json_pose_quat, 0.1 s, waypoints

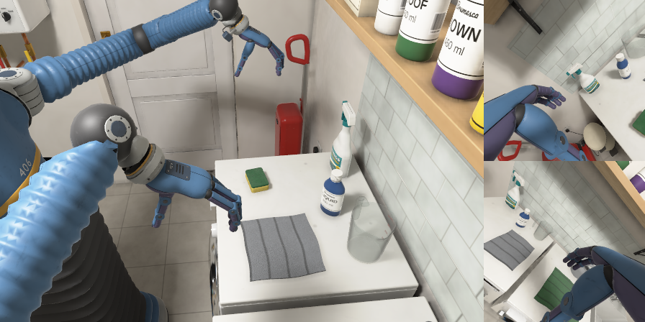R 559 -298 405, 0 0 -100, 100 0 0, 116, tips 15 -27 139, 23 111 142, 6 111 142, -11 112 137. L 750 345 369, 0 0 -100, -100 0 0, 116, tips 15 27 139, 23 -111 142, 6 -111 142, -10 -112 137. Camera 628 -722 899, 4 76 -65, 100 -8 -3
{"right": {"position": [0.559, -0.298, 0.405], "rotation": [0.001, -0.707, -0.707, 0.001], "gripper": 0.116, "thumb": [0.015, -0.027, 0.139], "index": [0.023, 0.111, 0.142], "middle": [0.006, 0.111, 0.142], "ring": [-0.011, 0.112, 0.137]}, "left": {"position": [0.750, 0.345, 0.369], "rotation": [0.001, 0.707, -0.707, -0.001], "gripper": 0.116, "thumb": [0.015, 0.027, 0.139], "index": [0.023, -0.111, 0.142], "middle": [0.006, -0.111, 0.142], "ring": [-0.010, -0.112, 0.137]}}

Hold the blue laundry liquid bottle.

{"right": {"rotation": [0.001, -0.707, -0.707, 0.000]}, "left": {"position": [0.750, 0.346, 0.368], "rotation": [0.000, 0.708, -0.707, -0.001]}}
